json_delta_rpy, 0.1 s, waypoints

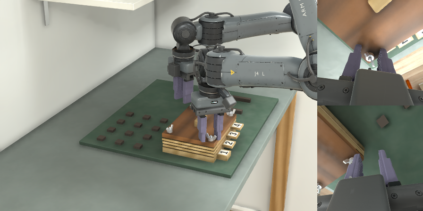R 352 -19 98, 0 1 -100, 88 -48 -1, 32. L 201 160 83, 0 0 -100, -77 -63 0, 33. Base. Camera -207 1351 737, 39 -83 -41, -91 -42 -1

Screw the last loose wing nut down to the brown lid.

{"right": {"position": {"x": -15.5, "y": -19.8, "z": -1.2}, "rotation": {"roll": -0.3, "pitch": 0.0, "yaw": -0.7}}, "left": {"position": {"x": -1.4, "y": -0.3, "z": -5.6}, "rotation": {"roll": 0.1, "pitch": 0.1, "yaw": -0.5}, "grip": 0.34}, "base": {"forward": -0.1, "left": -0.1, "turn_left": 0.0}}
